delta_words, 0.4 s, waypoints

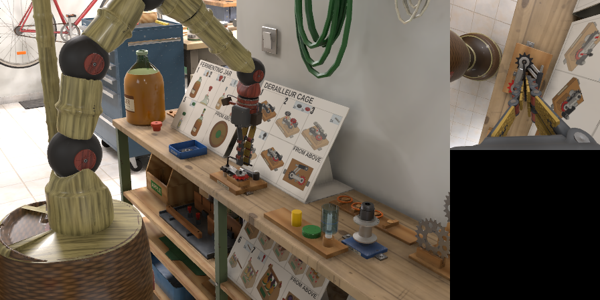R 45 622 1604, -9 99 7, 62 0 79, 3. Base. Camera 708, 0 35 94, 100 1 0

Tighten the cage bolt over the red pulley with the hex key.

R left 4 up 6 away 3 tipnear 4 tipright 6 close 3
